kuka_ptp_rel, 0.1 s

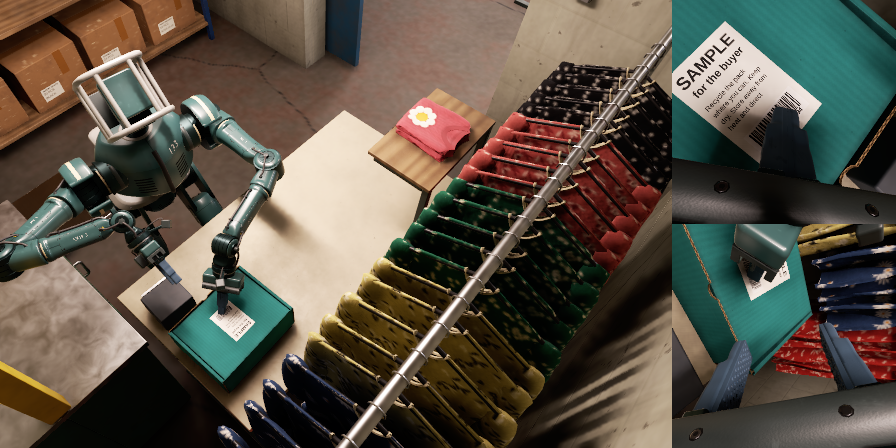R joints 119 58 -102 137 55 -72 -9, 466 -172 242, 82 10 -56, 56 6 83, 60. L joints 95 8 -95 73 86 -53 16, 575 -111 126, 36 -46 -81, -79 -61 -1, 0. Torso joints 302. Base. Camera 1201 -269 1501, -39 38 -84, 66 75 3

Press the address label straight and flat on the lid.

; hold
